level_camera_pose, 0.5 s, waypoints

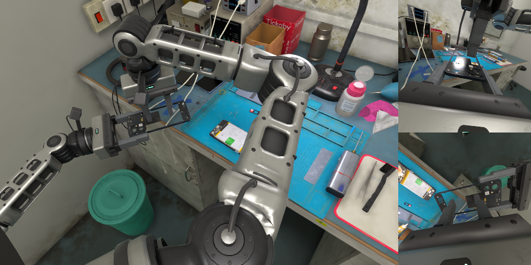R -142 453 417, 0 100 0, -96 0 -27, 44. L -198 490 411, 96 0 28, 28 0 -96, 73. Camera 1353, -8 79 61, 100 9 0
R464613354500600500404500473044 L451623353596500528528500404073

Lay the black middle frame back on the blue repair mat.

R478616361500600500404500473034 L451623353596500528528500404063
